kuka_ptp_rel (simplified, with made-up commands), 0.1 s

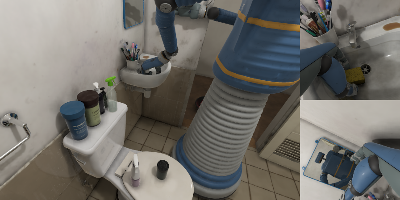R joints 161 128 -13 142 -39 35 -6, 563 -257 1249, 67 74 11, 74 -66 -8, 154, tips 26 -17 196, 37 167 199, 7 168 200, -22 168 194. L joints 75 -4 45 80 32 59 -39, 615 -94 733, 4 -17 -99, -97 -23 0, 46, tips 27 -25 197, 27 -125 200, 11 -70 120, -18 -65 107. Torso joints 447. Camera 253 954 1330, 25 -77 -59, -93 -36 6

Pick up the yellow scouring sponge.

R: PTP_REL {A1 0.06, A2 -0.01, A3 -0.04, A4 -0.03, A5 0.04, A6 0.01, A7 -0.01}
L: PTP_REL {A1 0.01, A2 -0.01, A3 -0.02, A4 -0.04, A5 0.03, A6 -0.05, A7 -0.01}
L: GRIP(47.8)
